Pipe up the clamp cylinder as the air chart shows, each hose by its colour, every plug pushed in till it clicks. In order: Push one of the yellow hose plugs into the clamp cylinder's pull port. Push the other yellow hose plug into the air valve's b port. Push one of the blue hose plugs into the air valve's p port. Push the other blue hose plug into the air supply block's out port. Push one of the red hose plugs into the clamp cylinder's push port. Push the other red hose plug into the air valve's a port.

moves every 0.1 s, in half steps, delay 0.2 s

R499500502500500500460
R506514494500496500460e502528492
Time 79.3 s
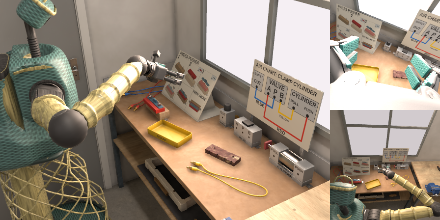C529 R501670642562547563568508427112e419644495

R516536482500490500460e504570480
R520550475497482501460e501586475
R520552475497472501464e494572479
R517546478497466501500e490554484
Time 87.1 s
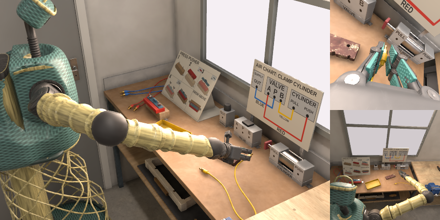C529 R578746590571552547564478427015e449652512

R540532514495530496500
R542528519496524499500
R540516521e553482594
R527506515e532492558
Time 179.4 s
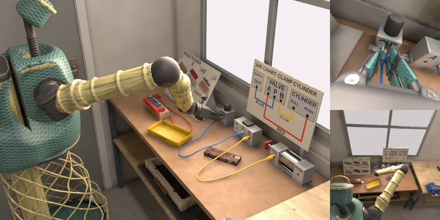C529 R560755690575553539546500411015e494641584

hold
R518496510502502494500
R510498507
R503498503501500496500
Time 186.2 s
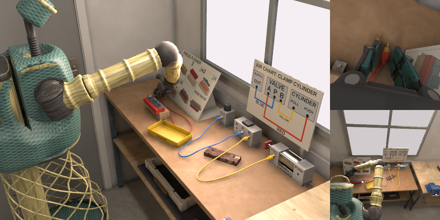C529 R481764781465571561587500550034e495650650

hold
R497504501
hold
R499504504
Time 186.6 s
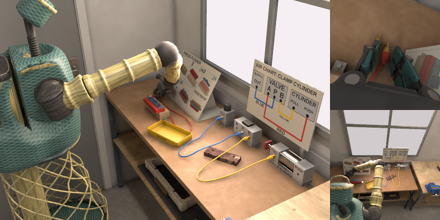C529 R481764781465571561587500550034e495650650

R500504506
R500504506501502498500
hold
hold
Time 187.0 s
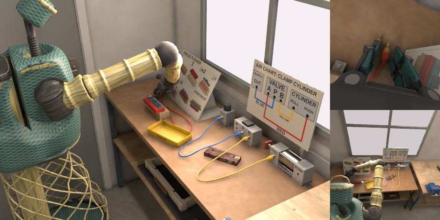C529 R481764781465571561587501550034e494650651

hold
hold
hold
hold
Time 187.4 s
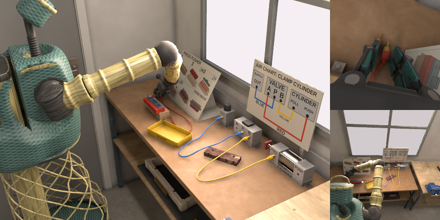C529 R481764782465571561587500549035e494649651

hold
hold
hold
hold
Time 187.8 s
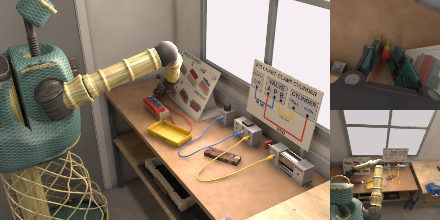C529 R481764782465571561587500549034e494649651

hold
hold
hold
hold
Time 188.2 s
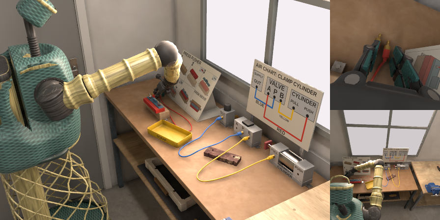C529 R481764782465571561587500549034e494649651

R499504510502498501500
R499504518502496501500
hold
hold
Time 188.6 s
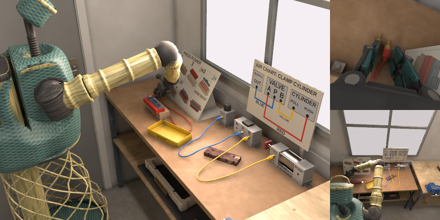C529 R481764782465571561587500550034e494650652

hold
hold
hold
hold
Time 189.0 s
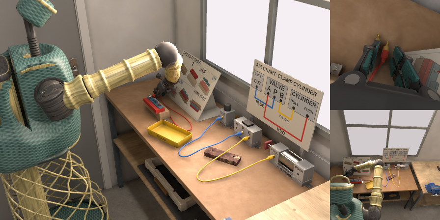C529 R481764784464571561586500551034e494651653

hold
hold
hold
hold
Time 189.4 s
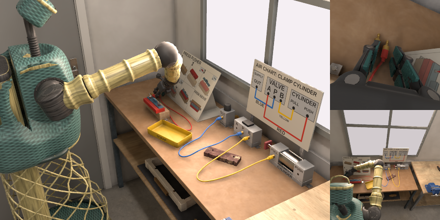C529 R481764784464571561586500551034e494651653

hold
hold
hold
hold
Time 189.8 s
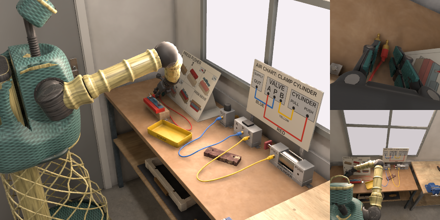C529 R481764784464571561586500551034e494651653

hold
hold
hold
hold
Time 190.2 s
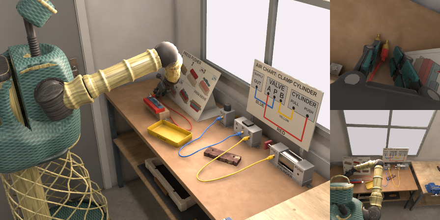C529 R481764784464571561586500551034e494651653

hold
hold
hold
hold
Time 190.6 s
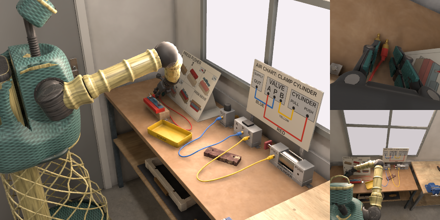C529 R481764784464571561586500551034e494651653

hold
hold
hold
hold
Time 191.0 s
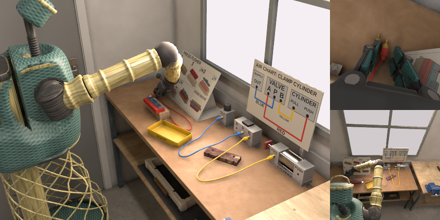C529 R481764784464571561586500551034e494651653

hold
hold
hold
hold
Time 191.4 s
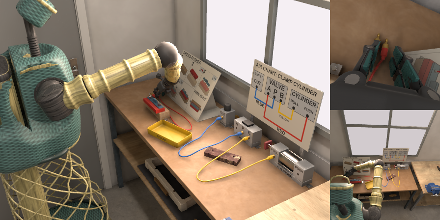C529 R481764784464571561586500551034e494651653

hold
hold
hold
hold
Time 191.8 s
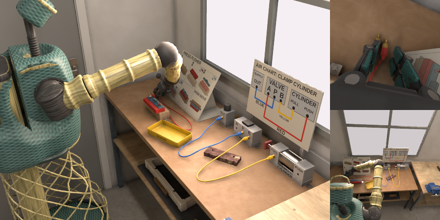C529 R481764784464571561586500551034e494651653

hold
hold
hold
hold
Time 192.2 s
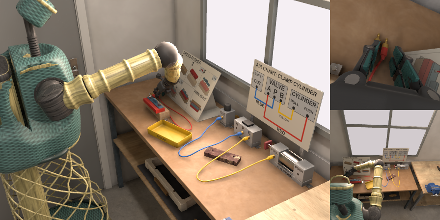C529 R481764784464571561586500551034e494651653

hold
hold
hold
hold
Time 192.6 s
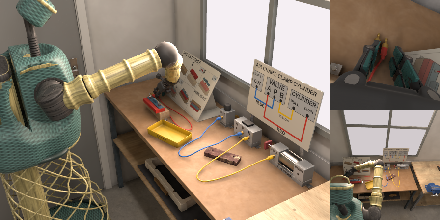C529 R481764784464571561586500551034e494651653

hold
hold
hold
hold
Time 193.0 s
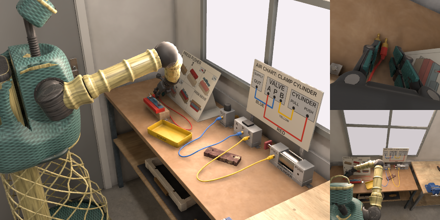C529 R481764784464571561586500551034e494651653

hold
hold
hold
hold
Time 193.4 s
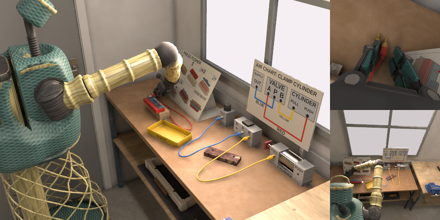C529 R481764784464571561586500551034e494651653

hold
hold
hold
hold
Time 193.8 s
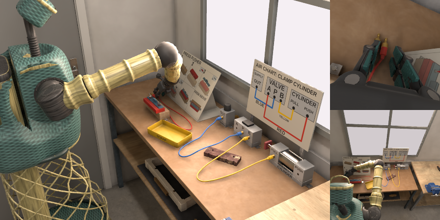C529 R481764784464571561586500551034e494651653

hold
hold
hold
hold
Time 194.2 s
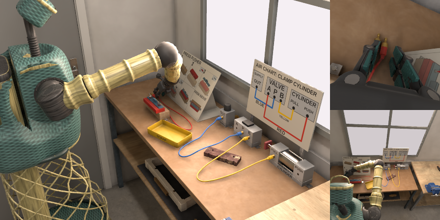C529 R481764784464571561586500551034e494651653

hold
hold
hold
hold
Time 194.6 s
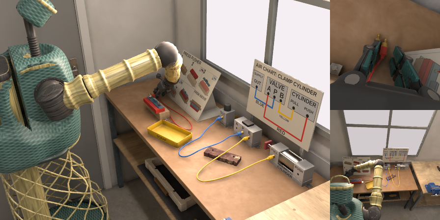C529 R481764784464571561586500551034e494651653

hold
hold
hold
hold
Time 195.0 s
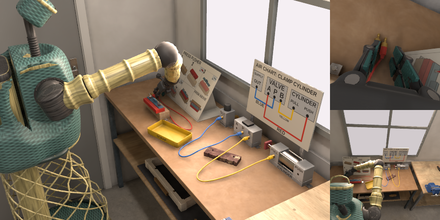C529 R481764784464571561586500551034e494651653

hold
hold
hold
hold
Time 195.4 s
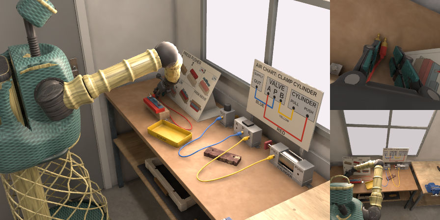C529 R481764784464571561586500551034e494651653

hold
hold
hold
hold
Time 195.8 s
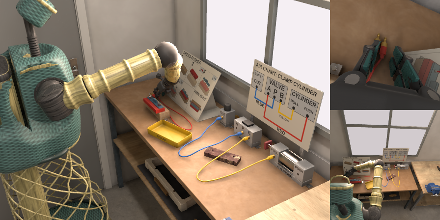C529 R481764784464571561586500551034e494651653

hold
hold
hold
hold
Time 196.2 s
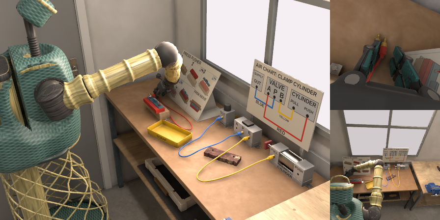C529 R481764784464571561586500551034e494651653

hold
hold
hold
hold
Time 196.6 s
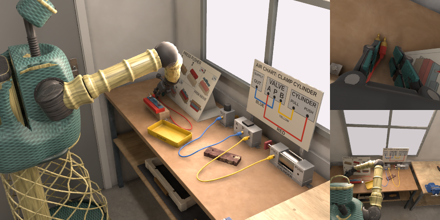C529 R481764784464571561586500551034e494651653

hold
hold
hold
hold
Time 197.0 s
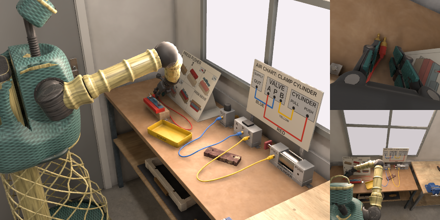C529 R481764784464571561586500551034e494651653

hold
hold
hold
hold
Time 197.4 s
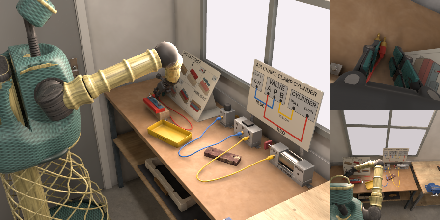C529 R481764784464571561586500551034e494651653

hold
hold
hold
hold
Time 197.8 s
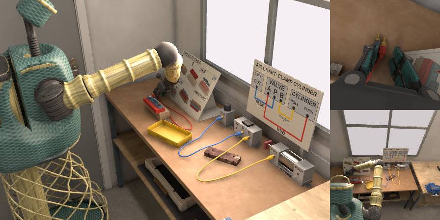C529 R481764784464571561586500551034e494651653

hold
hold
hold
hold
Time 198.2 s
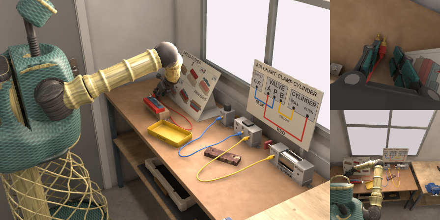C529 R481764784464571561586500551034e494651653

hold
hold
R500490508501500498492e499498502
R500480515
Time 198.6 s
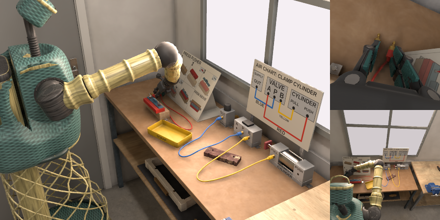C529 R481764784464571561586500551034e494651653

R500494513
R499514504
R500516500
hold
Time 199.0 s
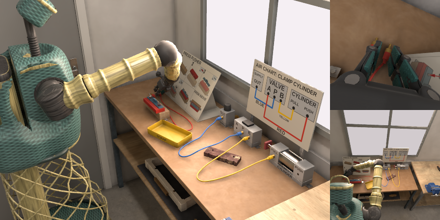C529 R481762786464571561586500551027e494650654

hold
hold
R501500504500506500500
R500502508500510500500
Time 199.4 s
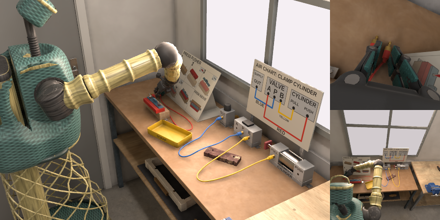C529 R481764786464571561586500551026e494652654

R498500508500510500500
R498498506500510500500
hold
hold
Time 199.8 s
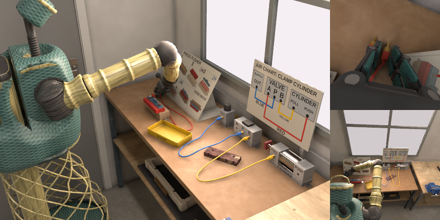C529 R481764787468571563589500546026e493651655

hold
R499500502500500500474
hold
hold
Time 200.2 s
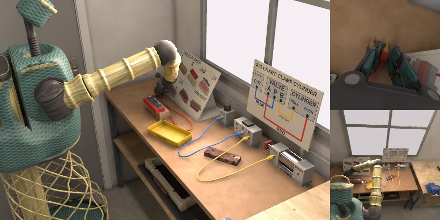C529 R481764787469571564590500544026e493650655

hold
hold
hold
R499476496
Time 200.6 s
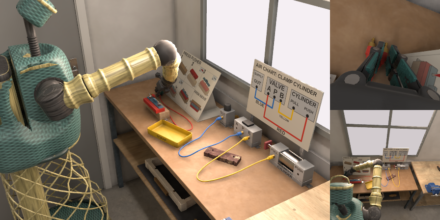C529 R481764788469571564590500544015e493650655

R501448490
R503422484
R503408482
R503402482501502503500e485432462
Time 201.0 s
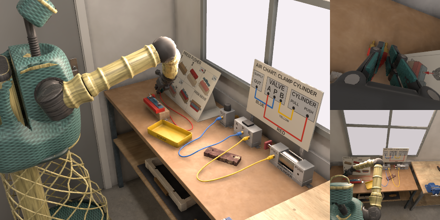C529 R481757786470571564590500543015e492645654

R505402478e484438455
R506402475502502501500e483438455
R506402475e479436454
R506404473502502501500
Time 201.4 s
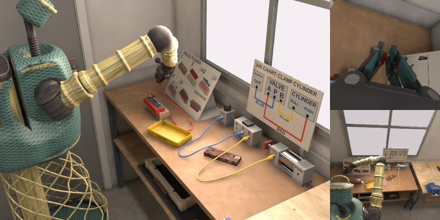C529 R482735781470570565591500542015e489630645

R505406470501502503500
R508404469
R508404467502502501500
R508406467502502501500e473452446
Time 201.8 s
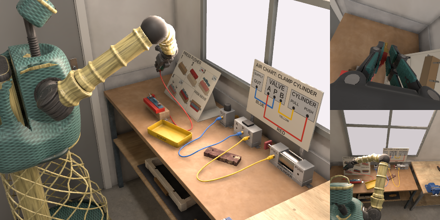C529 R483714775471569566591500540015e484616635

R507408464501502503500e472456447
R509408463e470456449
R509408465500502500500e470458449
R508408467502502501500e469460451
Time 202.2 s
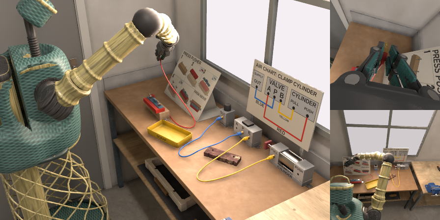C529 R485693767471568568592500539015e477605623

R506414466502502501500e469464457
R506428473e473472465
R504444480
R503470490
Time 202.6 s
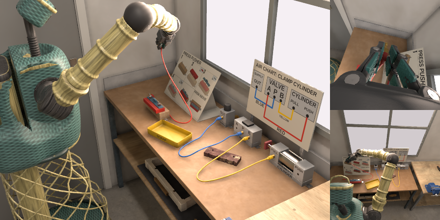C529 R487674759473567569593500537015e470596612

hold
hold
hold
hold
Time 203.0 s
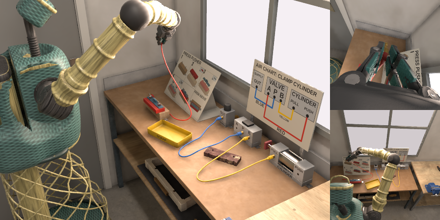C529 R488668757472567569593500537015e467593608

hold
hold
B500500498
B500500486
R498498499 B500500468
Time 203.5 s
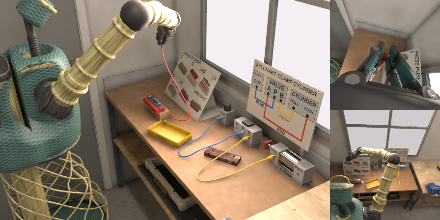C529 R488668757472567569593500537015e468593608

R500496494 B500500454
B500500450
B500500456
B500500471
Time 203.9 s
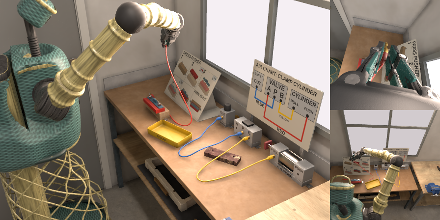C529 R496668744478567571596500529015e463593597

R498502506
R498502506
hold
hold
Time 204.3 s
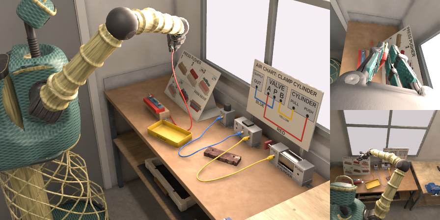C529 R503668728485567573598500520015e457593585

hold
R507476485
R515452471
R520430454500504500500
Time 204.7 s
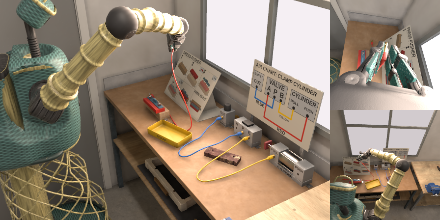C529 R503668729485567573598500521015e457593586

R524420443500506500500
R531420434498508499500e464480455
R535428427497510501500
R538442418497512501500
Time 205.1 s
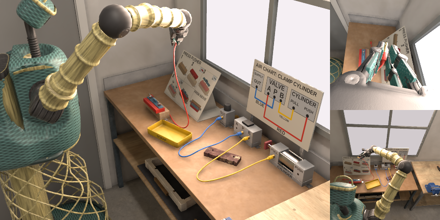C529 R508654719487567574598499518015e451589579

R542450412500514500500
R543464409498516499500
R544478405498516499500e472502449
R544490405498516499500e477510445
